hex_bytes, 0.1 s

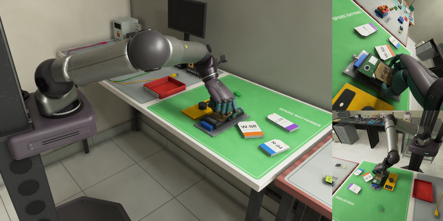R 200 540 878, 0 100 0, 63 0 -77, 38, tips 15 11 113, 15 83 114, 6 44 74, -10 40 66, -22 39 60. Camera 572, 0 51 86, 100 0 0

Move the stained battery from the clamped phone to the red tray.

8017FD8148008008009C6800800800800800800800800800800800800800800800
